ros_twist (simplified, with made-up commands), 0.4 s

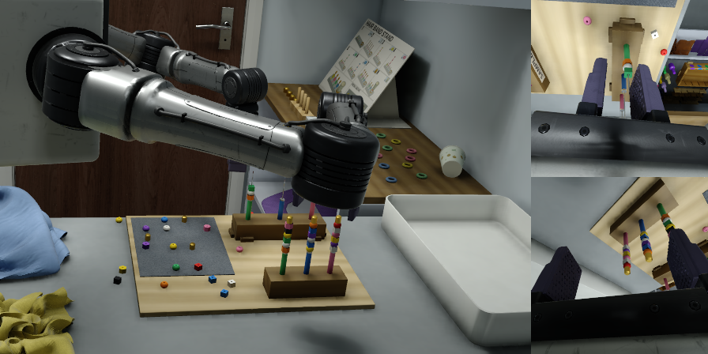R 491 -199 246, 0 0 -100, -70 71 0, 94. L 448 120 197, 0 0 -100, 31 95 0, 28. Base. Camera -179 -1295 831, 41 82 -39, 91 -40 11

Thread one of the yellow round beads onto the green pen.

right_twist: {linear: {x: 0.000, y: 0.000, z: 0.000}, angular: {x: 0.00, y: 0.00, z: 0.00}}
right_gripper: {position: 0.094}
left_twist: {linear: {x: -0.166, y: -0.028, z: -0.145}, angular: {x: 0.00, y: -0.02, z: -0.47}}
left_gripper: {position: 0.028}
cmd_vel: {linear: {x: 0.000, y: 0.000}, angular: {z: 0.000}}
